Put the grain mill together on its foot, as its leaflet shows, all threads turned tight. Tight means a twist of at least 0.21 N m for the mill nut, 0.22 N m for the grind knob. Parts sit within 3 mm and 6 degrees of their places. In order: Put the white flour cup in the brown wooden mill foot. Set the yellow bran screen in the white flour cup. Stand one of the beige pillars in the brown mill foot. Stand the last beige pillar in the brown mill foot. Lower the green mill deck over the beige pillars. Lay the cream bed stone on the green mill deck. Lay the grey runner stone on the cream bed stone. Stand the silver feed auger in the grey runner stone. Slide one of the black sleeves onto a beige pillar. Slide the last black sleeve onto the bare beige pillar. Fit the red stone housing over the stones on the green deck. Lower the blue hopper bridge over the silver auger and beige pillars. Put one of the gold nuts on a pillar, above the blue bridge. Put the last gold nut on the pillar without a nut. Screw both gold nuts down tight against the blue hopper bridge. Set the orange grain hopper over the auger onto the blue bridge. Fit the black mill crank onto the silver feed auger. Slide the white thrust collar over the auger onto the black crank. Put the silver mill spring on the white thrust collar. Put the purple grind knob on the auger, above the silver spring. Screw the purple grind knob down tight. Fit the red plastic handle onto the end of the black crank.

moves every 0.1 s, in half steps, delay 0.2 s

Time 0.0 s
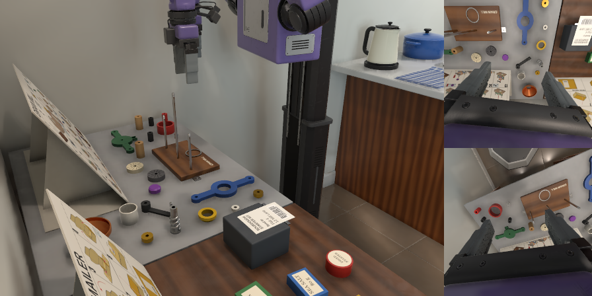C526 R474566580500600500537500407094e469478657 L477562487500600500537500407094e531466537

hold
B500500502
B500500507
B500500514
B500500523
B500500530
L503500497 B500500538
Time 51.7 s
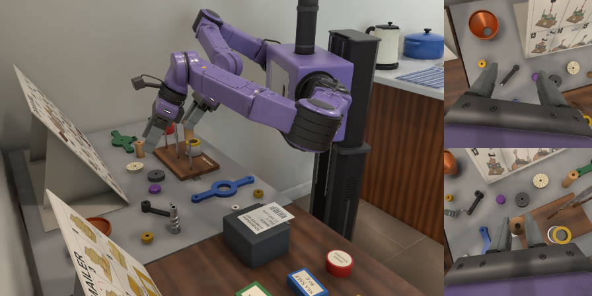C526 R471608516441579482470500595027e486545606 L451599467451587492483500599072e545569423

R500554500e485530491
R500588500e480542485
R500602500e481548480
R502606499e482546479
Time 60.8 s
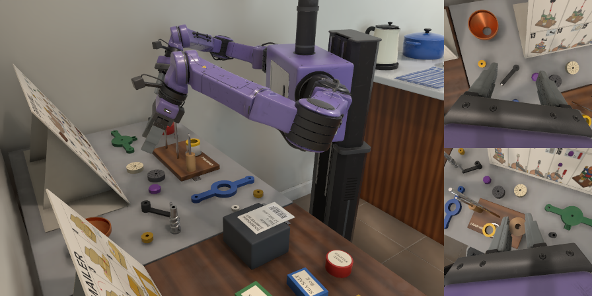C526 R448597562471578445411500546027e499577664 L451599467451587492484500599072e545569423

hold
hold
R489504479
R480506459
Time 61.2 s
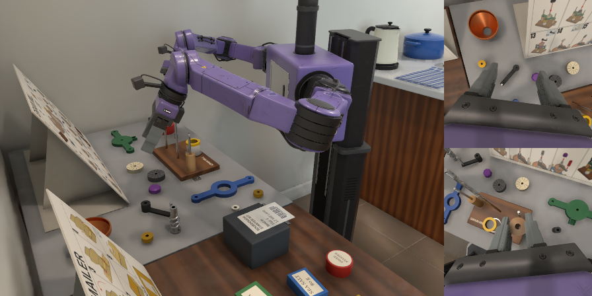C526 R451601563472579445411500546027e502579666 L451599467451587492483500599072e545569423

R473508448
R476506454499500503500
R485504470
hold
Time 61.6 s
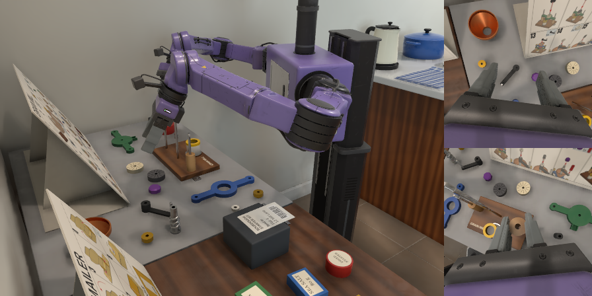C526 R448602557472579445411500546027e498578662 L451599467451587492483500599072e545569423

hold
hold
hold
hold
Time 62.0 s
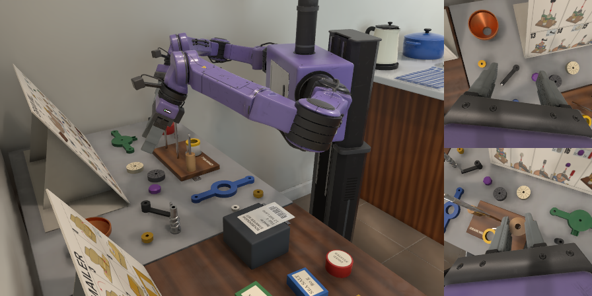C526 R446602555471578445411500546027e495579660 L451599467451587492483500599072e545569423

R500502500501500497500
R500506500
R500510500
R500512500
R500512500
R500512500
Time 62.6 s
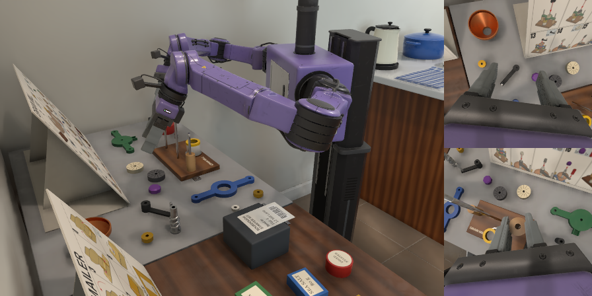C526 R446603555472579445411500546027e495579659 L451599467451587492483500599072e545569423

R500512500
R500512500
R500512500
R501512502
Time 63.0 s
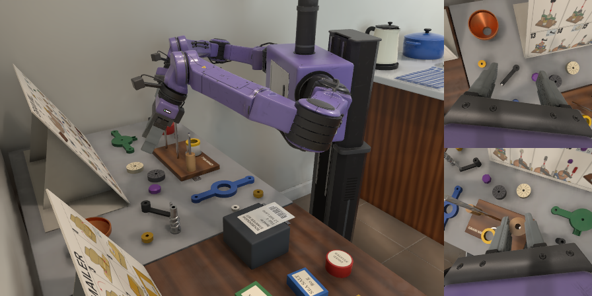C526 R446605555472579445411500546027e495579660 L451599467451587492483500599072e545569423

hold
hold
hold
hold
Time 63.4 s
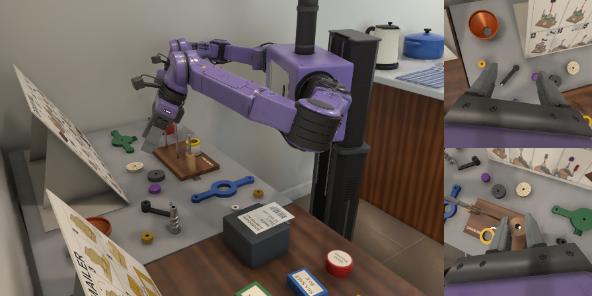C526 R446607555472579445411500546027e495580660 L451599467451587492483500599072e545569423

R500526500
R500556500
R500588500e507540506
R500602500
R502604499
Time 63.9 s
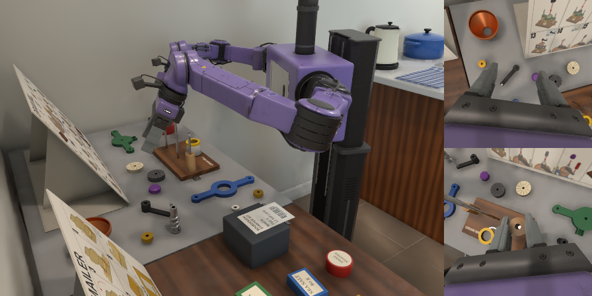C526 R446611555472579445411500546027e496581660 L451599467451587492483500599072e545569423

R502598499501502502500
R502580499
R503560501
R503536501
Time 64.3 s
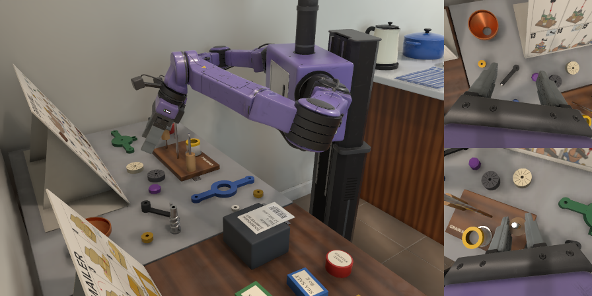C526 R446627555472579445411500546027e497588661 L451599467451587492483500599072e545569423

hold
R500504500
hold
hold
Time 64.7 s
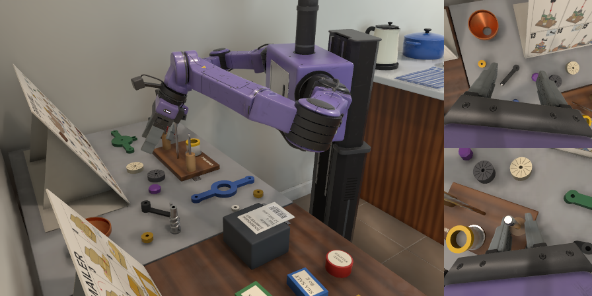C526 R446635555471579446411500547027e497590661 L451599467451587492483500599072e545569423

R500500500499500498513
R500496500
R500476500e501500502
R500448500
R500414500
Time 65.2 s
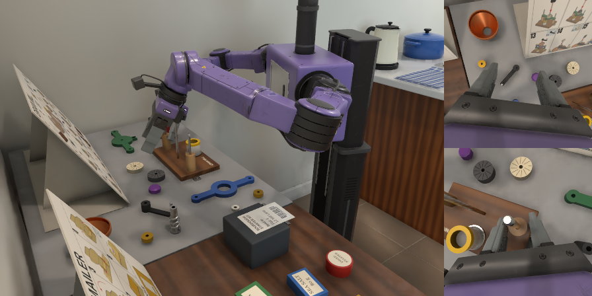C526 R446635555472579446411500547040e497590661 L451599467451587492483500599072e545569423

R498388501
R494372502502508499500
R488374503502520499500e486448487
R477404508505546496500e478454475
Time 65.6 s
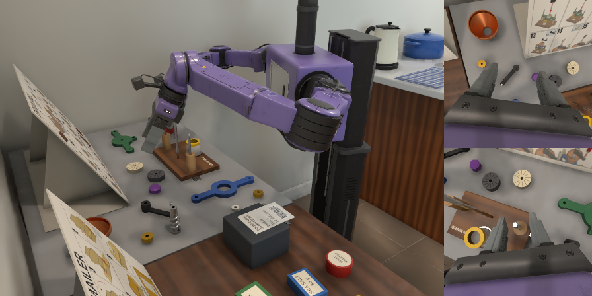C526 R446621555472579445412500547040e497586661 L451599467451587492483500599072e545569423

R466440512507568495500
R457472516509586492500
R456490519509592492500
R456498519507594491500
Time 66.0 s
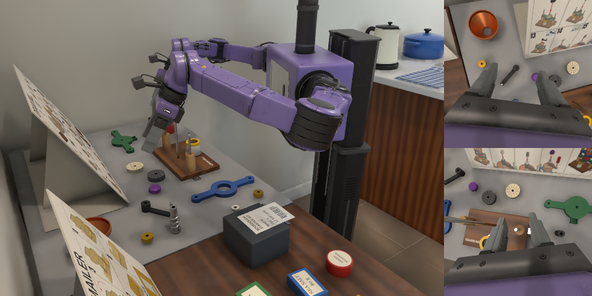C526 R442606556461581457427501568040e494578658 L451599467451587492483500599072e545568423

R459500520507594491500e467452434
R461502521504594489500e470454430
R463502520504594489500e472454425
R465502520502594488500e477448423
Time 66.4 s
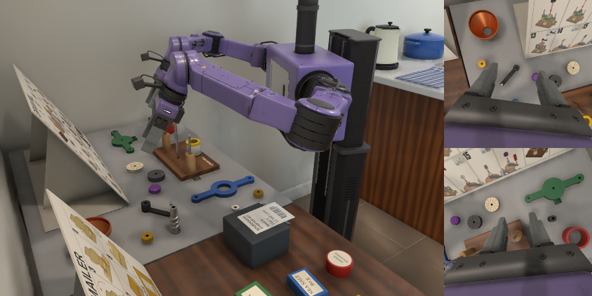C526 R435605559450585484472501596040e488570649 L451599467451587492483500599072e545568423

R467500519500594489500e481450421
R469500518498594490500e486456421
R470500517498592490500e490460422
R472502516496592491500e492466421
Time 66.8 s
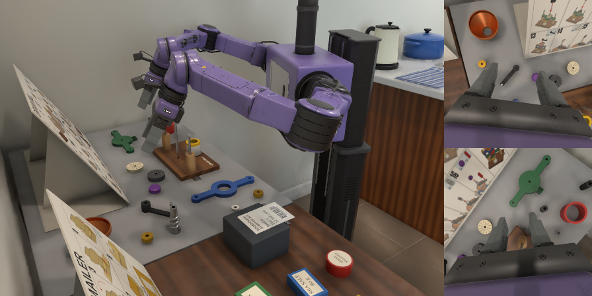C526 R429606563455589511525501597040e484562637 L451599467451587492483500599072e545569423

R473504514494592492500e495470422
R474506511492594492500e496480425
R476508510491594493500e497488427
R480510509489592494500e494498431
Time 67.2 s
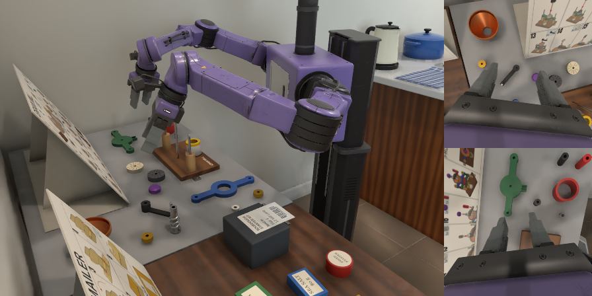C526 R425606565471591529571500571040e482556624 L451599467451587492483500599072e545569423

R481514506489592496500e498504435
R485518505490592498500e496514441
R486522502489592500500
R487526501489592500500
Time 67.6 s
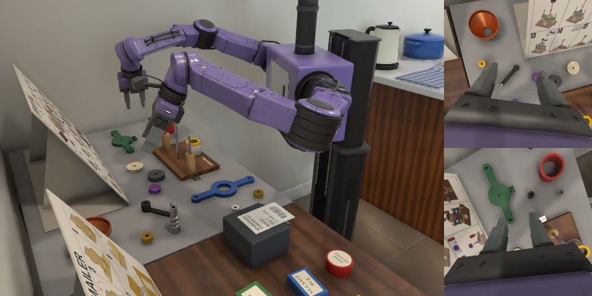C526 R421608566492594533597499525040e482555612 L451599467451587492483500599072e545569423

R489530500488592503500
R491532499488592503500
R490532498489592505500
R490534498490592507500
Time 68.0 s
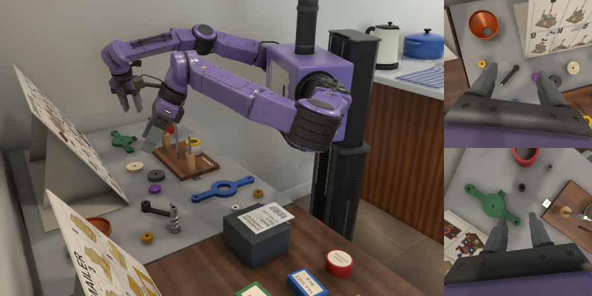C526 R419613567508596527596500472040e481558603 L451599467451587492483500599072e545569423

R489536496492592508500e494524502
R488536497493592509500
R488536497493592509500
R486534497494592511500
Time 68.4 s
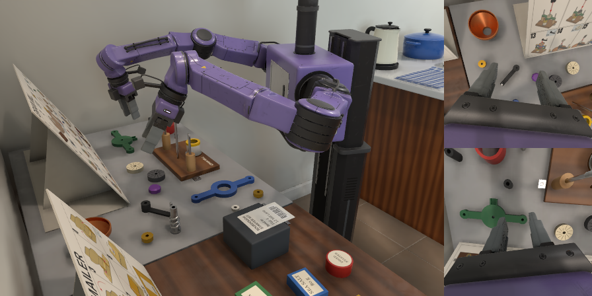C526 R418618566516597515568500427040e480561601 L451599467451587492483500599072e545569423

R487536499496592511500
R485534500497592512500
R485536500498592512500
R483534501499592513500e500490524
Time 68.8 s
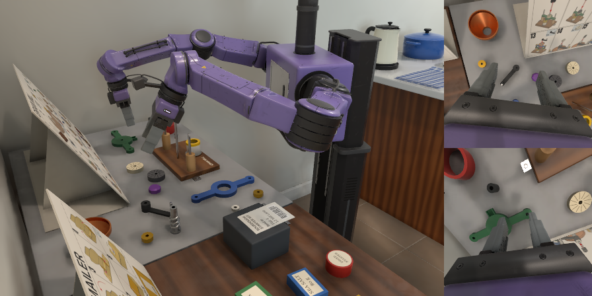C526 R415625566516599504522500402040e480563604 L451599467451587492483500599072e545569423

R485536500500592511500e500492515
R483534501503592512500e500494511
R484534503505592511500e501494502
R484534503507592510500e502496495
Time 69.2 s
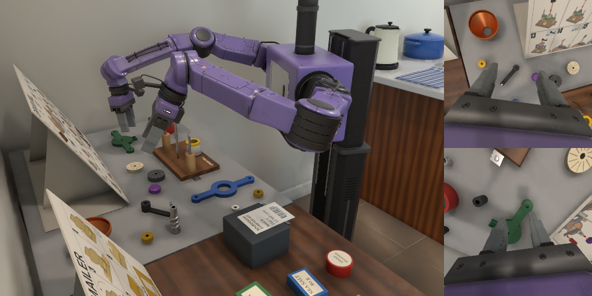C526 R413631566509600497469500405040e480561608 L451599467451587492483500599072e545569423

R484536503507590510500e499500487
R488542503507574506500
R493544503504552505500
R496534502503528503500
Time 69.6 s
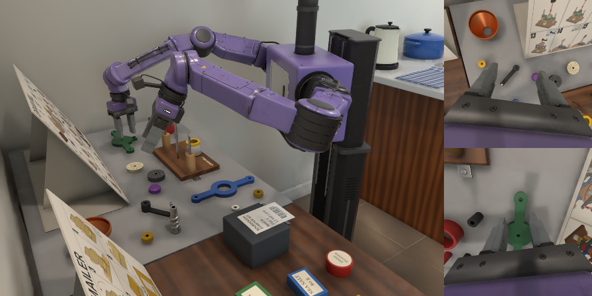C526 R410636566502600498425500434040e480561607 L451599467451587492483500599072e545569423

hold
hold
R500500500
hold
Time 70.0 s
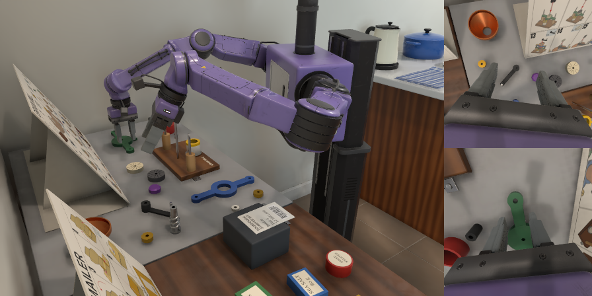C526 R409642566500600500415500448040e480563605 L451599467451587492483500599072e545569423

hold
R498520501
R498536501
R498548501
R498542501
R498528501
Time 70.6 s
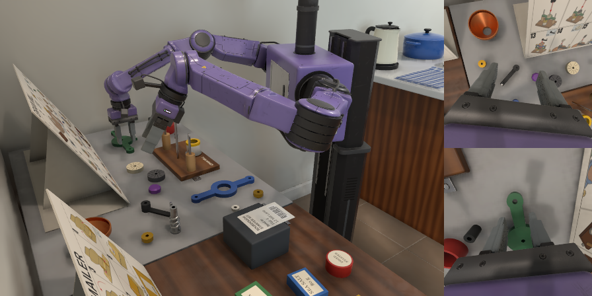C526 R409644566500600500415500448040e479564605 L451599467451587492483500599072e545569423

hold
hold
R500500500500498500460
hold
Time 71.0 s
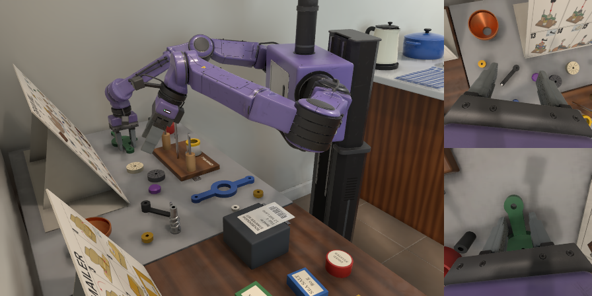C526 R409650567500600500415500448040e479567604 L451599467451587492483500599072e545569423

hold
hold
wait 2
R502474499
R506446499498500501500
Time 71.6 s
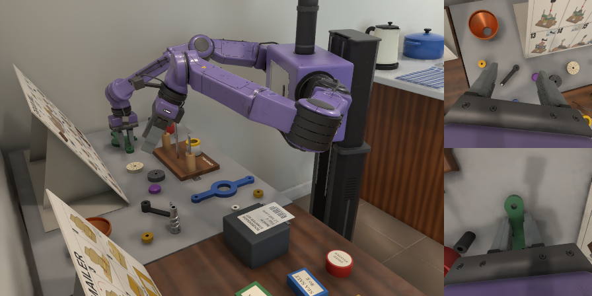C526 R409650567500600500415500447024e479568604 L451599467451587492483500599072e545569423

R519412494
R537390490501500502500
R554378483e532404528
R562372482e539404529
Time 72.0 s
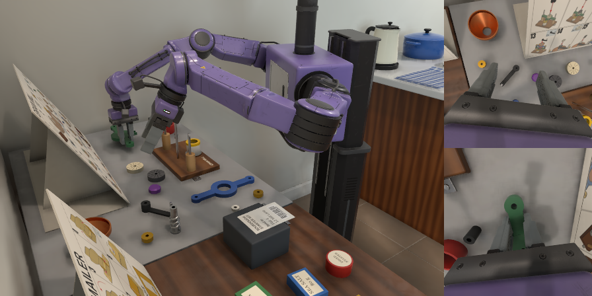C526 R410641566500600499415499447024e480562605 L451599467451587492483500599072e545569423

R566374480e542412526
R566374480e545416520
R567374480e548422516
R567372480e551426513
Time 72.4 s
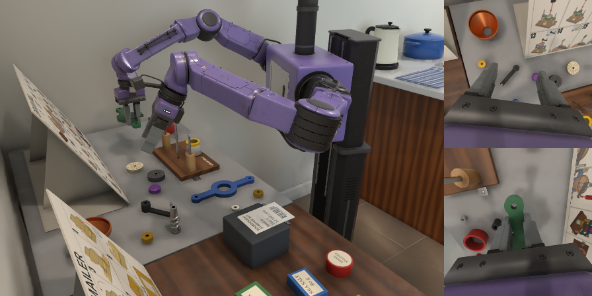C526 R420621563499600499415499447024e485547610 L451599467451587492483500599072e545569423

R567374480e551432508
R567374478e553438506
R568376477e553444501
R573380473e554448499
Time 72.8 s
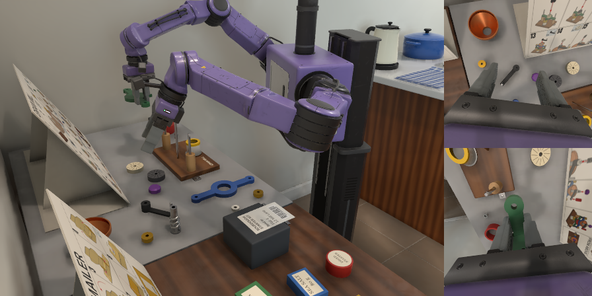C526 R431601559500600499415499447024e494534613 L451599467451587492483500599072e545569423

R584394464e556450493
R595412452e556454489
R606440439e556458483
R611466428e551464476
